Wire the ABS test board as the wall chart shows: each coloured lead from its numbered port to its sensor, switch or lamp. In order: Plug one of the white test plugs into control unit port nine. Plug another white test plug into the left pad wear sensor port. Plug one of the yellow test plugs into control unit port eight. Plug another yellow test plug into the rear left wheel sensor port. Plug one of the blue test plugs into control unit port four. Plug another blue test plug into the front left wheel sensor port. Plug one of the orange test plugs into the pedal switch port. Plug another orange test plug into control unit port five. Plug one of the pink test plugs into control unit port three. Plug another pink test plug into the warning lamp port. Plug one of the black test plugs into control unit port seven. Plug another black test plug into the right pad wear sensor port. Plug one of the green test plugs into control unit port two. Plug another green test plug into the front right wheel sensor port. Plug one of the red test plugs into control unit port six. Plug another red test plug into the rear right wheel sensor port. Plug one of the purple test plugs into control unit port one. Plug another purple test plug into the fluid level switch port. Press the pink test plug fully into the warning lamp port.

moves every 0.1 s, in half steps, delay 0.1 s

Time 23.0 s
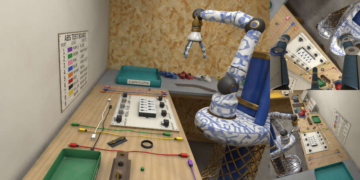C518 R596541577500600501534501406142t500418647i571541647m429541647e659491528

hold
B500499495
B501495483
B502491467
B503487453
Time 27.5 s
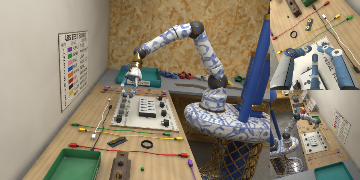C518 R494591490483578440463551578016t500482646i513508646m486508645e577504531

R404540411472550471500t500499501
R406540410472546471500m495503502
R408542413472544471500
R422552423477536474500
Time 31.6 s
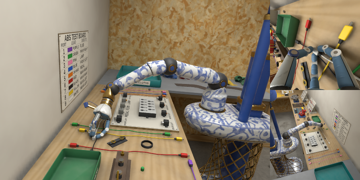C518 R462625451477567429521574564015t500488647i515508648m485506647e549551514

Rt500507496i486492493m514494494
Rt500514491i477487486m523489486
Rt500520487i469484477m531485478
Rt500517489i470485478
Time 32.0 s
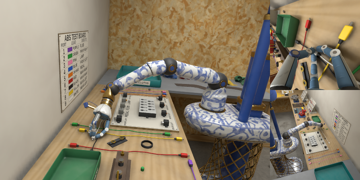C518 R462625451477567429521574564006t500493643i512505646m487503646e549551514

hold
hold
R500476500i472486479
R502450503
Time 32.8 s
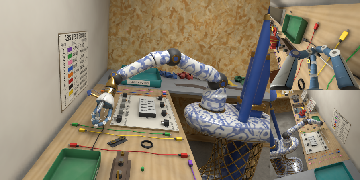C518 R467607458475568431503572569005t500494643i512505646m487502646e555532518

R567460597526454548500
R571482606527450549500
R573494605527448549500
R573498605527448549500
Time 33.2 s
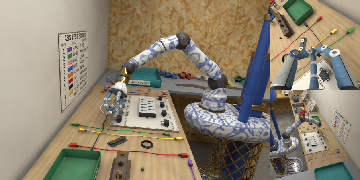C518 R482602480472571435454549574005t500494643i511505646m487502646e567513531

R574500607529448548500
R574502607529448545500
R575500604529446545500
R573498605531446544500
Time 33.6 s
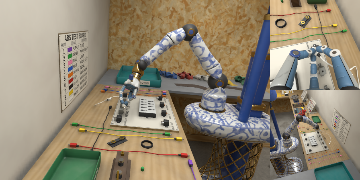C518 R498602502470573439417511555005t500494643i511505646m487502646e579503543

R574496607531446544500
R574492607530446543500
R575490604531446542500
R575490604533446540500
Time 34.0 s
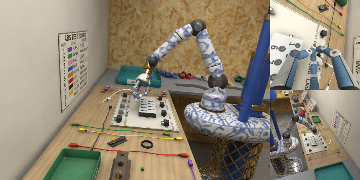C518 R514600526467576444406472517005t500494643i511505646m487502646e593496550

R573490605533444540500
R570490605532444539500
R566496595530450535500
R558506584526456531500i473485479m530490479
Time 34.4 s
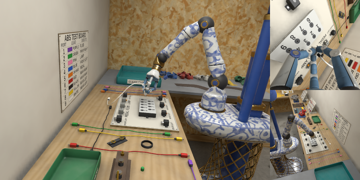C518 R529598547465579449420446472005t500494643i511505646m487502646e604493553

R540528557518468519500
R522546531511482509500
R507542514
R503530505
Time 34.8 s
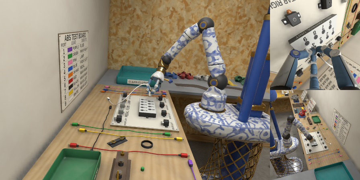C518 R535606556465580451432442455005t500494643i512505646m487502646e602495558

R500516500
hold
hold
hold
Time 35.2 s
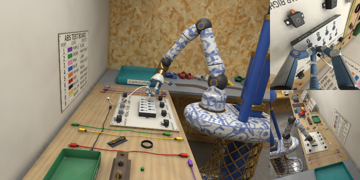C518 R535608556465580451432443455005t500494643i512505646m487502646e601495559

hold
R500502497506500505500
R499504496511500509500
R499504496510500508500
R499504498506500505500
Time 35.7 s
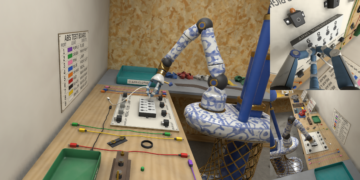C518 R535608555462581455434442452005t500494643i512505646m487502646e603494558

R499508498505500504500
R499510498
R500512500
R500514500
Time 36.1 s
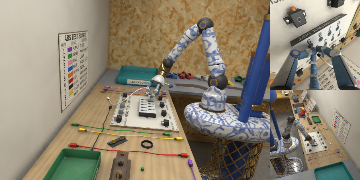C518 R534610555460581457435442450005t500494643i512505646m487502646e602495558

R500516500
R500520500
R500524500
R499526498
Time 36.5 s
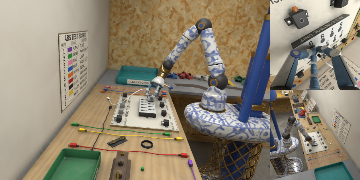C518 R535613555460581457436442450004t500496642i512505646m487504646e600496561

R499522498t500512492i472485479m530487479
R499512498i472486479m529485479
R498506497
R498498497
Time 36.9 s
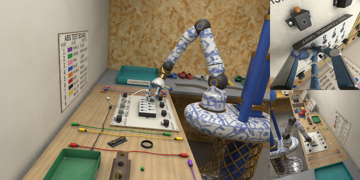C518 R535615556460581457436442450003t500497641i512504646m488505646e600496561

hold
Rt500513492i471488480m529487480
hold
hold
R500500500500500500500
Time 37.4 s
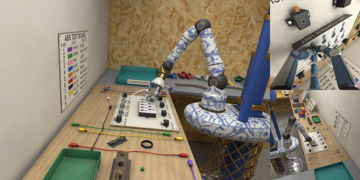C518 R534614555460581457435442450004t500496642i512503646m487504646e600496561

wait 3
Rt500508495i482492489m519492489
Rt500501499i497499498m503498498
Rt500499500i501500500m499500500
Rt500499500i501501500m499501500
Rt500498500i501501500m499501500
Rt500497500i501501500m499501500
Rt500490502i505504500m495504500
Rt500488503i504505500m495505500
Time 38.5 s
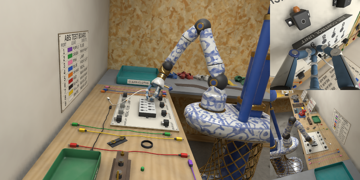C518 R534614555460581457435442450013t500490643i516505646m484506646e600496561

Rt500490503i503505500m497504500
Rt500494502m500502500
Rt500494502
R500500500t500493503i500501500
R504494502t500492503
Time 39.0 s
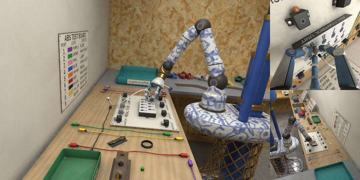C518 R534614555460581457435442450023t500484644i519510646m481510646e600496560

R512476511t500491504
R520456522t500492503
R527434528t500499500
R518422529502496496500t500503499
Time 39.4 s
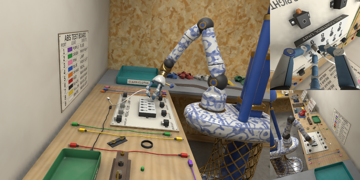C518 R538607559460581458435442450029t500475648i518510646m482510646e607492555

R494418526514486488500
R463432521527474479500
R425464508539462473500
R394492498548456474500
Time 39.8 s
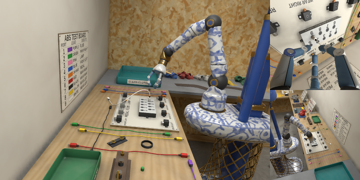C518 R534592564474590465438457434027t500478647i518510646m482510646e606491551

R381502493553454482500
R381502490556452490500
R381500490557450494500
R380500489556450493500
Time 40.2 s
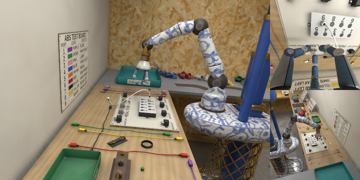C518 R510592564494600497464495407027t500478647i518510646m482510646e585500548

R380502489556452490500
R380502489556452486500
R381504490555452481500
R391514491557454484500
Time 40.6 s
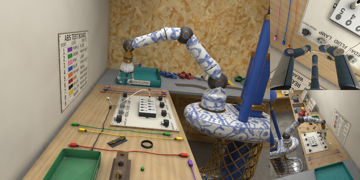C518 R485592563498594535501535406027t500478647i518510646m482510646e563519539

R413534490558456496500
R438554492553460509500
R468576500541470520500
R487588506525480522500
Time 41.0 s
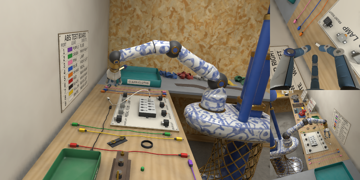C518 R468600563484574566525567430027t500478647i518510646m482510646e555530526

R495580511512488514500
R495564511
R497544507
R499526506
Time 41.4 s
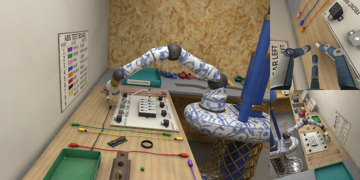C518 R466615565474567570524574438027t500478647i518510646m482510646e553534524

R500510503
hold
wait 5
R502500499
hold
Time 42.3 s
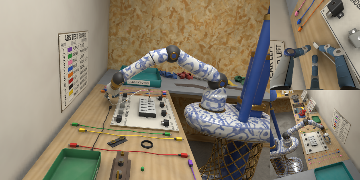C518 R466618566474567570524574438027t500478647i518510646m482510646e553535524

hold
R496506505
R495514511498498501500
R491522516
R489526520500496500500
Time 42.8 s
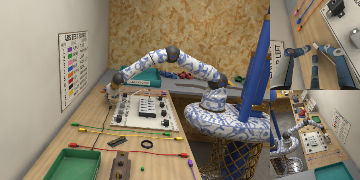C518 R465620567473567569524574437027t500478647i518510646m482510646e552537525

R489526520
R492520520
R494512516
R497508509
